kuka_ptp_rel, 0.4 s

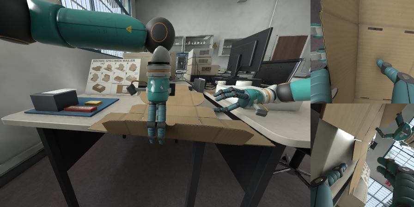R joints 82 57 -69 46 -11 77 38, 622 -196 50, 5 97 -24, -54 23 81, 71, tips 0 -45 146, 12 43 147, -12 43 147. L joints 105 44 -77 106 -96 84 85, 449 33 19, -2 -1 -100, 100 1 -2, 69, tips 0 43 146, 12 -43 147, -12 -43 146. Torso joints 369. Base. Head 7 18. Camera 184 11 185, 94 11 -31, 12 -99 0

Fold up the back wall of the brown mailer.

R: PTP_REL {A1 2.03, A2 -2.04, A3 -2.70, A4 7.78, A5 1.20, A6 -10.36, A7 1.37}
L: PTP_REL {A1 -0.06, A2 -0.07, A3 -0.04, A4 -0.04, A5 -0.05, A6 -0.03, A7 0.02}
L: GRIP(78.5)
L: SET_thumb({thumb_x 0.0, thumb_y 0.7, thumb_z -1.0})
